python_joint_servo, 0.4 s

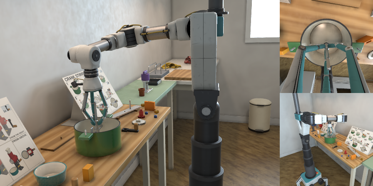R joints 85 23 -96 94 -96 84 11, 467 14 119, -1 -2 -100, -48 -87 2, 10, tips 0 -11 199, 10 6 200, -10 6 200. Torso joints 462. Base. Camera -14 1135 542, 24 -94 -24, -97 -23 -4
arm.servo_j([1.479, 0.397, -1.677, 1.634, -1.673, 1.459, 0.185])
arm.gripper.move(0.010)
arm.move_thumb(0.000, -0.011, 0.199)
arm.move_index(0.010, 0.006, 0.200)
arm.move_middle(-0.010, 0.006, 0.200)
torso.move(0.462)
base.move(0.000, 0.000, 0.000)

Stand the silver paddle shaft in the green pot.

arm.servo_j([1.437, 0.392, -1.699, 1.624, -1.710, 1.422, 0.187])
arm.gripper.move(0.011)
arm.move_thumb(0.000, 0.005, 0.193)
arm.move_index(-0.014, -0.006, 0.189)
arm.move_middle(0.014, -0.007, 0.189)
